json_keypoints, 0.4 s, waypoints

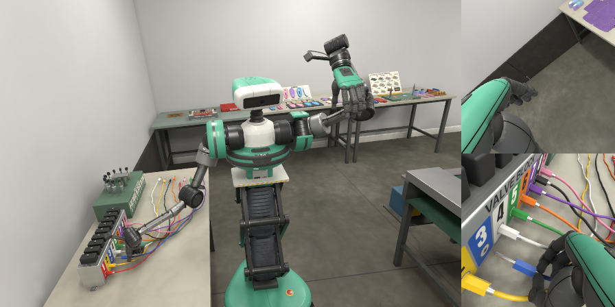R 257 -662 843, 12 -31 -94, -99 -1 -12, 0, tips 18 40 106, 19 56 107, 6 45 63, -10 43 56, -22 42 51. L 406 222 1500, 0 0 -100, -100 0 0, 96, tips 15 12 123, 21 -106 124, 4 -106 125, -13 -107 122, -28 -104 102. Base. Camera 1262 -183 1766, -91 3 -40, 7 99 -9
{"right": {"points": [243.4, -625.2, 956.5, 267.3, -662.0, 844.3, 247.4, -662.1, 841.9], "thumb": [17.6, 39.7, 105.8], "index": [18.7, 55.6, 107.3], "middle": [6.2, 45.3, 62.6], "ring": [-10.1, 42.9, 55.7], "little": [-21.9, 41.6, 50.9]}, "left": {"points": [406.8, 222.3, 1620.2, 348.4, 222.3, 1500.4, 464.4, 222.4, 1500.1], "thumb": [15.0, 12.0, 123.1], "index": [21.1, -105.7, 124.2], "middle": [4.0, -106.2, 125.3], "ring": [-12.6, -106.9, 121.5], "little": [-28.2, -104.4, 102.2]}, "base": [0.0, 0.0, 0.000]}

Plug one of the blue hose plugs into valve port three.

{"right": {"points": [242.9, -628.1, 952.5, 267.1, -664.8, 840.4, 246.8, -664.9, 837.9], "thumb": [21.1, 59.9, 91.9], "index": [23.2, 35.2, 93.5], "middle": [6.2, 45.8, 61.1], "ring": [-10.1, 43.9, 54.2], "little": [-21.9, 42.6, 49.4]}, "left": {"points": [406.8, 222.8, 1620.1, 348.4, 222.8, 1500.3, 464.4, 222.9, 1499.9]}, "base": [0.0, -0.1, 0.000]}
